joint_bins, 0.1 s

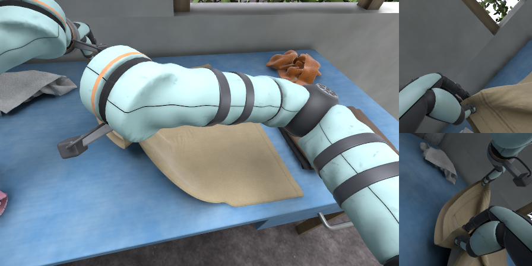R joints 95 29 -54 115 94 -130 124, 487 53 941, 8 3 -100, 96 26 9, 0, tips 17 38 102, 18 50 106, 4 39 101. L joints 95 55 -58 96 67 -87 90, 697 138 979, 34 0 -94, -94 0 -34, 0, tips 16 -38 102, 18 -52 106, 1 -49 104. Torso joints 133. Base. Head -11 34. Camera 225 -17 1233, 62 -16 -77, -19 -98 6

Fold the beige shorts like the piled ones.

124 135 137 131 127 133 114 0 128 128 128 128 128 128 128 128 128 130 128 129 127 129 126 129 0 128 128 128 128 128 128 128 128 128 128 128 128 128 128 128
